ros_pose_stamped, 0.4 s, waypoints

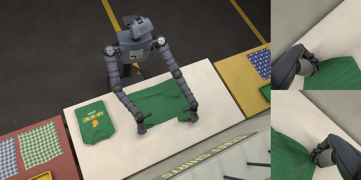R 738 -84 16, -1 0 -100, 99 12 -1, 0, tips 15 36 125, 21 50 125, 3 49 125, -12 47 122, -28 49 109. L 765 388 15, -1 0 -100, -99 -12 1, 0, tips 13 -40 124, 20 -50 125, 4 -50 125, -12 -47 122, -27 -49 109. Base. Camera 865 -364 1584, -31 19 -93, 27 96 11
right_pose: {position: {x: 0.7384, y: -0.0838, z: 0.0158}, orientation: {x: -0.664, y: -0.748, z: 0.002, w: 0.002}}
right_gripper: {position: 0.0000}
right_thumb: {thumb_x: 0.0146, thumb_y: 0.0356, thumb_z: 0.1248}
right_index: {index_x: 0.0214, index_y: 0.0496, index_z: 0.1254}
right_middle: {middle_x: 0.0034, middle_y: 0.0492, middle_z: 0.1255}
right_ring: {ring_x: -0.0125, ring_y: 0.0466, ring_z: 0.1220}
right_little: {little_x: -0.0279, little_y: 0.0493, little_z: 0.1092}
left_pose: {position: {x: 0.7648, y: 0.3878, z: 0.0150}, orientation: {x: 0.748, y: -0.663, z: -0.002, w: 0.002}}
left_gripper: {position: 0.0000}
left_thumb: {thumb_x: 0.0132, thumb_y: -0.0404, thumb_z: 0.1240}
left_index: {index_x: 0.0204, index_y: -0.0500, index_z: 0.1255}
left_middle: {middle_x: 0.0038, middle_y: -0.0499, middle_z: 0.1254}
left_ring: {ring_x: -0.0124, ring_y: -0.0469, ring_z: 0.1218}
left_little: {little_x: -0.0270, little_y: -0.0492, little_z: 0.1091}
base: {forward: 0.0000, left: 0.0000, turn_left: 0.000}

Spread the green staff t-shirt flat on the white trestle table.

right_pose: {position: {x: 0.7370, y: -0.0847, z: 0.0141}, orientation: {x: -0.665, y: -0.747, z: 0.005, w: 0.004}}
right_gripper: {position: 0.0003}
right_thumb: {thumb_x: 0.0195, thumb_y: 0.0736, thumb_z: 0.1058}
right_index: {index_x: 0.0185, index_y: 0.0290, index_z: 0.1155}
right_middle: {middle_x: 0.0049, middle_y: 0.0391, middle_z: 0.1200}
right_ring: {ring_x: -0.0125, ring_y: 0.0464, ring_z: 0.1219}
right_little: {little_x: -0.0279, little_y: 0.0492, little_z: 0.1092}
left_pose: {position: {x: 0.7618, y: 0.3882, z: 0.0178}, orientation: {x: 0.748, y: -0.663, z: -0.005, w: 0.004}}
left_thumb: {thumb_x: 0.0199, thumb_y: -0.0746, thumb_z: 0.1056}
left_index: {index_x: 0.0193, index_y: -0.0305, index_z: 0.1161}
left_middle: {middle_x: 0.0049, middle_y: -0.0398, middle_z: 0.1196}
left_ring: {ring_x: -0.0124, ring_y: -0.0464, ring_z: 0.1218}
base: {forward: 0.0001, left: 0.0000, turn_left: 0.000}
